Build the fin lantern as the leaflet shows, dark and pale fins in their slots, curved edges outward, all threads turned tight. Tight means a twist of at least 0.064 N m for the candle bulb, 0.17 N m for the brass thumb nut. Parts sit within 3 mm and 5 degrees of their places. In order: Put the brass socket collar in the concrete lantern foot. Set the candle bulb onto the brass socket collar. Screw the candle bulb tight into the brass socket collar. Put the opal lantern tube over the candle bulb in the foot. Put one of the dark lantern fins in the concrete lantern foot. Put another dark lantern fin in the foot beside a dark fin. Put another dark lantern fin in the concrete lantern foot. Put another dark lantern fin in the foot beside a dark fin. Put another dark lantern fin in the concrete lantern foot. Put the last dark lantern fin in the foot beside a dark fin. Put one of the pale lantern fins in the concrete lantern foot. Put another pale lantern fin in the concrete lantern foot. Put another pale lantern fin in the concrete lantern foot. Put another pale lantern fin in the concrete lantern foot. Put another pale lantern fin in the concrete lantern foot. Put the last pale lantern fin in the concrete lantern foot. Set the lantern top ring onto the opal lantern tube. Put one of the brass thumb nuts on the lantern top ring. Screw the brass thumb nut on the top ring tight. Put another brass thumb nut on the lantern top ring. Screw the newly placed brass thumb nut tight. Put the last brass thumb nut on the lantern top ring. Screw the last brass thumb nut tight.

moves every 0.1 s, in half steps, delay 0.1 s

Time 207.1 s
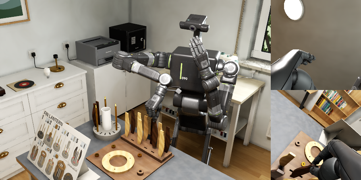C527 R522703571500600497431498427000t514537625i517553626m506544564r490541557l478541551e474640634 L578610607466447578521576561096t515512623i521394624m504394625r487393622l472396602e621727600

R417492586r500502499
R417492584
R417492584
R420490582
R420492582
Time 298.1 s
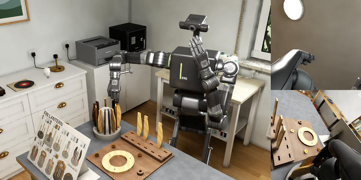C527 R468705623501600495498495400000t516538624i517554625m507545563r490543556l478541551e470669726 L578610608466448578521576561096t515512623i521394624m504394625r487393622l472396602e621727600

R499504490
hold
hold
R504498499
hold
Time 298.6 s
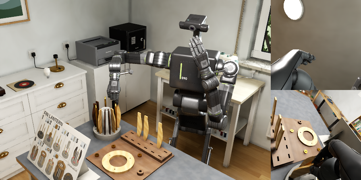C527 R467706622501600495498495400000t516538624i517554625m507545563r490543556l478541551e469668725 L578610608466448578521576561096t515512623i521394624m504394625r487393622l472396602e621727600

R502500499
R500502500
R500504500
R502506499
hold
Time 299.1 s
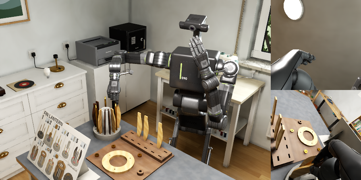C527 R467706622501600495498495400000t516538624i517554625m507545563r490543556l478541551e470668725 L578610608466448578521576561096t515512623i521394624m504394625r487393622l472396602e621727600

hold
R502504499
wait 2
R500496500
R500490500
R502490499
hold
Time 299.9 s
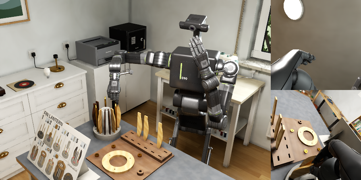C527 R467706622501600495498495400000t516538624i517554625m507545563r490543556l478541551e470668725 L578610608466448578521576561096t515512623i521394624m504394625r487393622l472396602e621727600

hold
hold
R501502496
R500504494
R501506496
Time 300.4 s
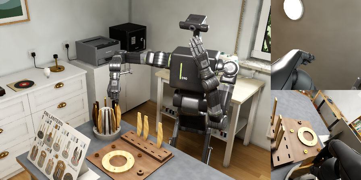C527 R468706622501600495498495400000t516538624i517554625m507545563r490543556l478541551e470668725 L578610608466448578521576561096t515512623i521394624m504394625r487393622l472396602e621727600

R501504497
R502506499
R502506499
R500506500
hold
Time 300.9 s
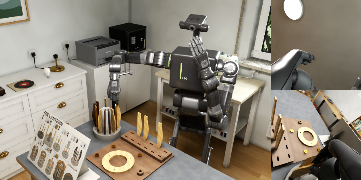C527 R468707621501600495498495400000t516538624i517554625m507545563r490543556l478541551e469668725 L578610608466448578521576561096t515512623i521394624m504394625r487393622l472396602e621727600

hold
hold
R502498499
R502490499
hold
hold
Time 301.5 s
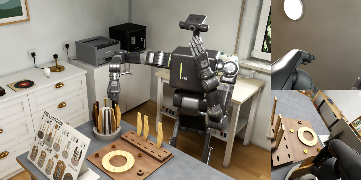C527 R467706622501600495498495400000t516538624i517554625m507545563r490543556l478541551e470668725 L578610608466448578521576561096t515512623i521394624m504394625r487393622l472396602e621727600

R503498497
hold
hold
hold
R501500497
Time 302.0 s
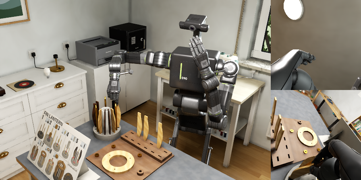C527 R467706621501600495498495400000t516538624i517554625m507545563r490543556l478541551e469667725 L578610608466448578521576561096t515512623i521394624m504394625r487393622l472396602e621727600

R501502496
R501504496
R501506497
R501506497
R502506499
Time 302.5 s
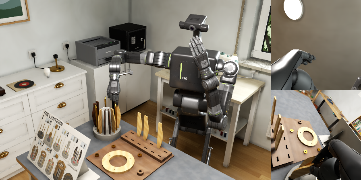C527 R467707621501600495498495400000t516538624i517554625m507545563r490543556l478541551e469667724 L578610608466448578521576561096t515512623i521394624m504394625r487393622l472396602e621727600

hold
hold
hold
R499496498
R500490500
R501490497
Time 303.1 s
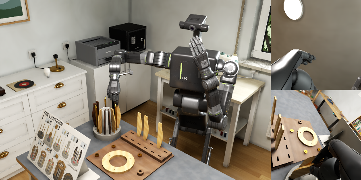C527 R467706621501600495498495400000t516538624i517554625m507545563r490543556l478541551e469667725 L578610608466448578521576561096t515512623i521394624m504394625r487393622l472396602e621727600

hold
hold
R502498499
hold
hold
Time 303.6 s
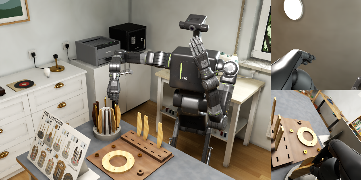C527 R467706621501600495498495400000t516538624i517554625m507545563r490543556l478541551e469667724 L578610608466448578521576561096t515512623i521394624m504394625r487393622l472396602e621727600

hold
R502502499
R502506499
R504510499
R503508497
R501504497
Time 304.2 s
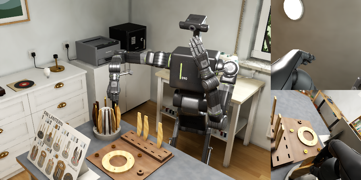C527 R467707621501600495498495400000t516538624i517554625m507545563r490543556l478541551e469667725 L578610608466448578521576561096t515512623i521394624m504394625r487393622l472396602e621727600

hold
hold
hold
R504504505
R504508511
R504512511e511514513
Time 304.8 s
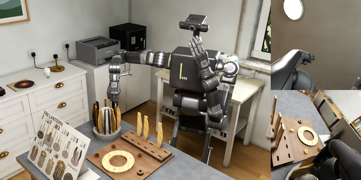C527 R467708621501600495498495400000t516538624i517554625m507545563r490543556l478541551e469667725 L578610608466448578521576561096t515512623i521394624m504394625r487393622l472396602e621727600

R504512507
R503508501
R502504499t503510497i501491497
hold
hold
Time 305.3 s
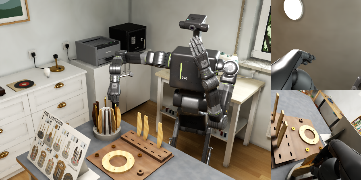C527 R468711623501600495498495400000t516538624i517554625m507545563r490543556l478541551e471669727 L578610608466448578521576561096t515512623i521394624m504394625r487393622l472396602e621727600

Rt501505498i501495498
Rt499500500i501500500
Rt500499500i500501500
Rt500499500i500502500
Rt500498500i499502500
Rt500497500i499503500
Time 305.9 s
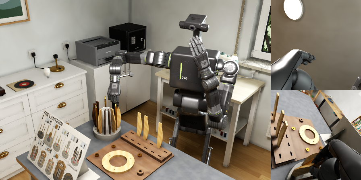C527 R468711623501600495498495400000t516536624i517556626m507545563r490543556l478541551e471669727 L578610608466448578521576561096t515512623i521394624m504394625r487393622l472396602e621727600

Rt500497500
Ri500503500m500500503r500499502l501498502
Ri500502500m500499506r500498506l500498505
Ri499502500m500499504r500498504l500499504
Ri499501500m500500504l500499504
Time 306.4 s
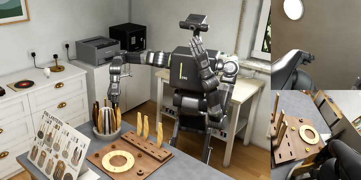C527 R468711623501600495498495400004t516533624i516559626m507544565r490542558l479540553e471669727 L578610608466448578521576561096t515512623i521394624m504394625r487393622l472396602e621727600

Rm499500504r500500502
Rm499500505l501500502
Rm499500506r500500502
Rm500500506r500500502
Rm500501506
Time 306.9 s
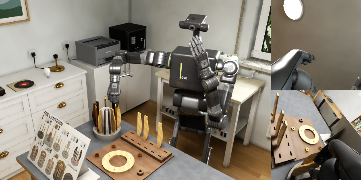C527 R467711624501600494497494400003t516533624i516561626m506542572r490541563l479539557e471669727 L578610608466448578521576561096t515512623i521394624m504394625r487393622l472396602e621727600

Rm500502504
R503496497m500502503
R503474497m499502501
R502446495
R507424483500506500500t499499500m500500499r500499501l500500501
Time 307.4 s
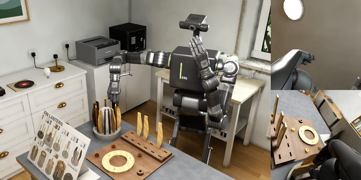C527 R468707623501600495498495400004t516533624i516561626m506544576r490541564l479540558e471669727 L578610608466448578521576561096t515512623i521394624m504394625r487393622l472396602e621727600

R513424464500514500500i500501500m500500498r500500502
R523452437502526499500m500499498r500500502l500500502
R532484415502536499500t500498500i500502500m500499499
R547502408503544501500t500499500
R562504417501548502500t500498500i499502500
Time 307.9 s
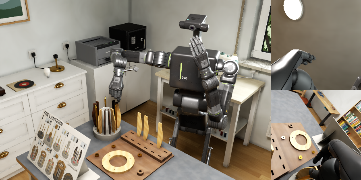C527 R474696608499600496473496404006t515531624i516562625m506544575r490541566l479539560e461657709 L578610608466448578521576561096t515512623i521394624m504394625r487393622l472396602e621727600

R583502446500550500500t500499500r500499500e475438384
R597500475500550500500t500499500e486434386
R601502499498548501500i500501500
R597508511500542500500
R573524511499530498500
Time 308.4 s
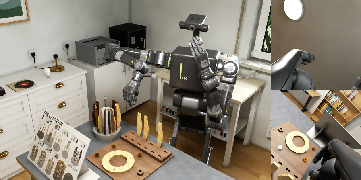C527 R494697601497600497440496420007t515530624i515562625m506544575r490540566l479539560e458644685 L578610608466447578521576561096t515512623i521394624m504394625r487393622l472396602e621727600

R547540507502520499500
R523548505
R509544501
R503528501499500498500
hold
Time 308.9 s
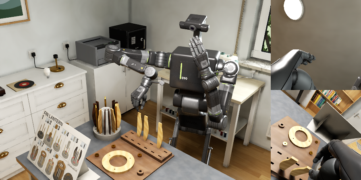C527 R503707603497600498431496428008t515530624i515563625m506544575r490540566l479539560e459642668 L578610608466448578521576561096t515512623i521394624m504394625r487393622l472396602e621727600

hold
R504496499
hold
R501506497
R498518494502500499500
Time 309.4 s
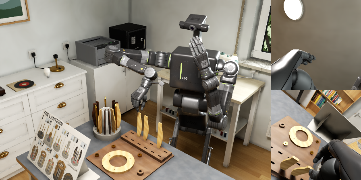C527 R503708603498600497431497428008t515530624i515563625m506544575r490540566l479539560e459643668 L578610608466448578521576561096t515512623i521394624m504394625r487393622l472396602e621727600

R498528494504500499500e499506492
R501528496e501506489
R503520497e499506492
hold
hold
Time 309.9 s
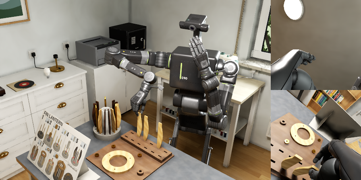C527 R502714602499600499431498428008t515530624i515563625m506544575r490540566l479539560e459645666 L578610608466448578521576561096t515512623i521394624m504394625r487393622l472396602e621727600

R503498501
Rt500505500i500495500
hold
Rt500505500i500495500
Rt500505500i501495500
Rt500504500i501495500
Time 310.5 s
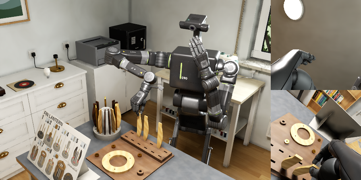C527 R502714602499600499431498428000t515535624i516558626m506543574r490540566l479539560e459645666 L578610608466448578521576561096t515512623i521394624m504394625r487393622l472396602e621727600

Rt500504500i501494500
Rt500501499i500497499
Rt501506498i501494497m500500499r500500499l500500499
Rt501510496i501490495m500500497r500500497l500500497
Rt502512496l501500497
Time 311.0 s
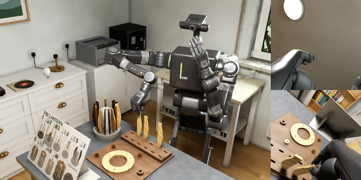C527 R502714602499600499431498428000t515537624i516554626m506543573r490540565l479540559e459645666 L578610608466448578521576561096t515512623i521394624m504394625r487393622l472396602e621727600

R502490499t501512496i502490496m500500497r500500497
R502472499t501510497m500500497r500500497l501501498
R503460501m500500497l500500498
R503458501m500500497r500500497l500500498
R504470501m500500497r500500497l500500498
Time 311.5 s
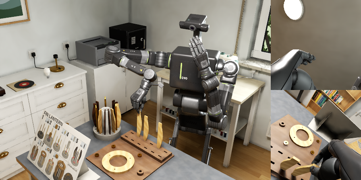C527 R502709602499600499431498428000t515538624i517555625m506544569r490540561l479540555e459643667 L578610608466448578521576561096t515512623i521394624m504394625r487393622l472396602e621727600

R504484499
R502494499m500500497r500501498l500501498
hold
Rm500500497l500501498
Rm500501498r499501499
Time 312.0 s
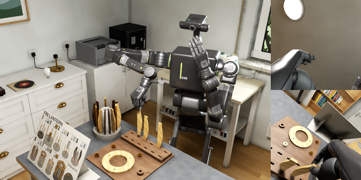C527 R502706602499600499431498428000t515538624i517555625m506544565r491541558l479541552e459642668 L578610608466448578521576561096t515512623i521394624m504394625r487393622l472396602e621727600

hold
R504498501
Rt502510497m500501499r500501499l500501499
R503498501
hold
R503498501
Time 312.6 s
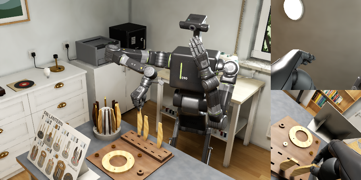C527 R502706602499600499431498428000t515539624i517555625m506545563r490542556l478542551e459642668 L578610608466448578521576561096t515512623i521394624m504394625r487393622l472396602e621727600

hold
R499498496
R480492479
R460488457e498496511
R441482438499498498500e501494510
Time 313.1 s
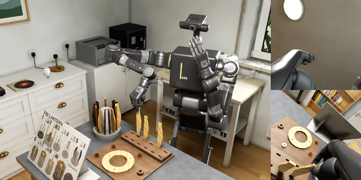C527 R500705599499600499431498428000t515539624i517555625m506546563r490542556l478542551e459642668 L578610608466448578521576561096t515512623i521394624m504394625r487393622l472396602e621727600

R432480437500492500500
R440480487500464500500
R457482547498436501500
R474484591496422501500
R490488607498420501500
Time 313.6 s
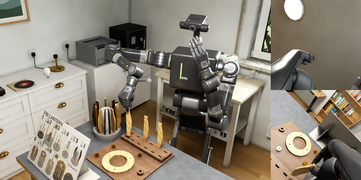C527 R485702596500600499455499411000t515539624i517555625m506546563r490542556l478542551e457645683 L578610607466447578521576561096t515512623i521394624m504394625r487393622l472396602e621727600

R496490605498422501500
R497490596500424500500
R493492596500424500500e552574603
R485494596502424499500
R476496597502420499500
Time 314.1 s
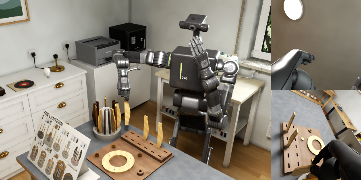C527 R483699623500600498520498402000t515539624i517555625m506546563r490542556l478542551e466664720 L578610608466448578521576561096t515512623i521394624m504394625r487393622l472396602e621727600

R462498600502416499500
R448500594502414499500e513518514
R431498581502412499500e492502490
R421498559503416501500
R421500527503428501500
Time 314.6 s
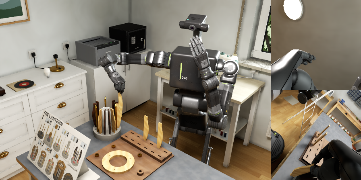C527 R469699646501600497580497440000t515539624i517555625m506546563r490542556l478542551e473673728 L578610608466448578521576561096t515512623i521394624m504394625r487393622l472396602e621727600

R432504492504446501500
R454506459504470501500
R475512445
R489522462
R496524482
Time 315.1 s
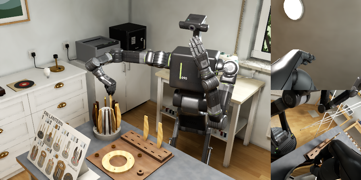C527 R456702640502600498595498468000t515539624i517555626m506546563r490542556l478542551e463661715 L578610608466448578521576561096t515512623i521394624m504394625r487393622l472396602e621727600

R501516496
hold
hold
hold
hold
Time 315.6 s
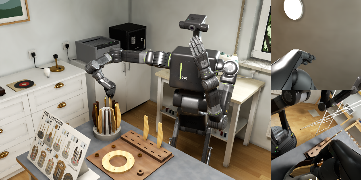C527 R456705639502600499595498468000t515539624i517555626m506546563r490542556l478542551e463660713 L578610608466448578521576561096t515512623i521394624m504394625r487393622l472396602e621727600

hold
R497500499
R496504499
R496504499
hold
hold
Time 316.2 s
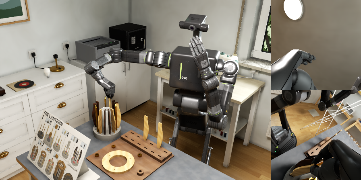C527 R455706639502600498595498468000t515539624i517555626m506546563r490542556l478542551e462660712 L578610608466448578521576561096t515512623i521394624m504394625r487393622l472396602e621727600

hold
R504500499
R504504501
R503506501
R502506499
